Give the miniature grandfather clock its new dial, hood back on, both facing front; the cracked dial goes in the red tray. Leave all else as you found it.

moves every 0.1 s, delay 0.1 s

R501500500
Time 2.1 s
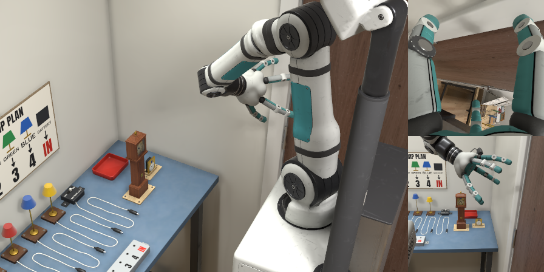C538 R556756633575545550564471429158t500410647i585472647m553573647r447573647l415472647e556659544

B504499503
B513498511
B525496520
B535494528
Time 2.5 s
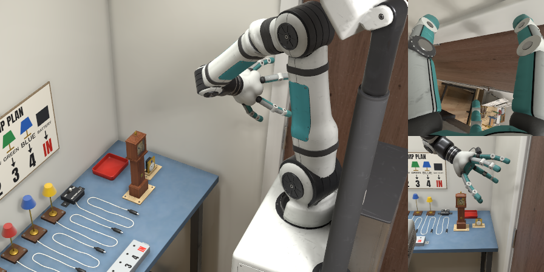C538 R552756634573545551566471431158t500410647i585472647m553573647r447573647l415472647e554659545

B541492533
B543492535
R501499500 B541493534
B535494529
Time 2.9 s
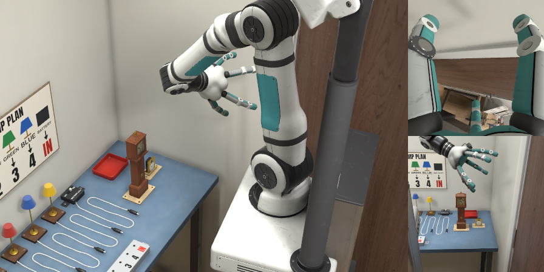C538 R525756642568545558573471438158t500410647i585472647m553573647r447573647l415472647e538659552

B526495521
B514498511
hold
hold
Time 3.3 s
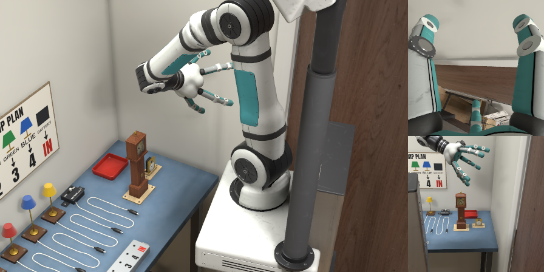C538 R510756644565545562576470442158t500410647i585472647m553573647r447573647l415472647e527658556

hold
hold
hold
hold
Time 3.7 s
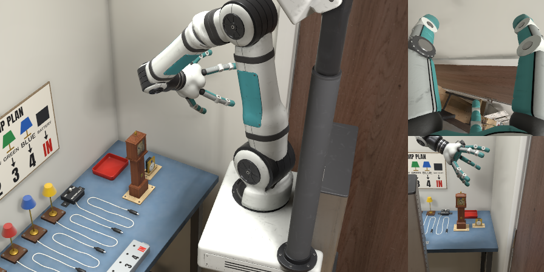C538 R511756643565545562576471442158t500410647i585472647m553573647r447573647l415472647e526659556

hold
hold
R501500500
R501505500e500505500
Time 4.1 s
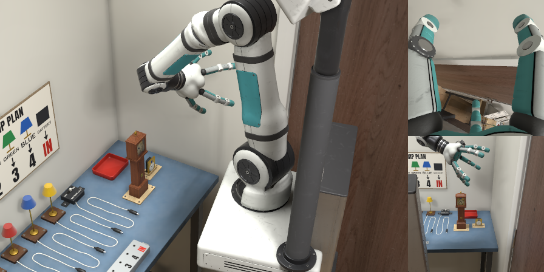C538 R511756643565545562576471442158t500410647i585472647m553573647r447573647l415472647e526659556

R501513500e500513500
R501520500e499519501
R501524500e497521502
R501523500e498521502
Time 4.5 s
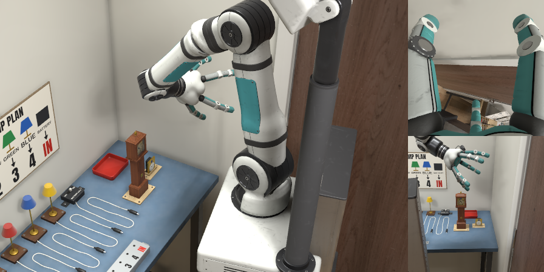C538 R511763643565545562576471442158t500410647i585472647m553573647r447573647l415472647e526663556

R501520500e500520500
R501519500e500520500
R501519500e500520500
R500516500e502519498
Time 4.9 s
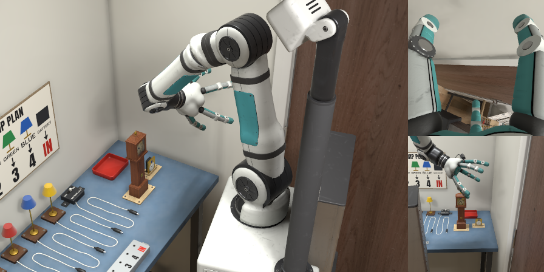C538 R511772643565545562576471442158t500410647i585472647m553573647r447573647l415472647e525672557

R500509500e504516496
R501502500
hold
hold
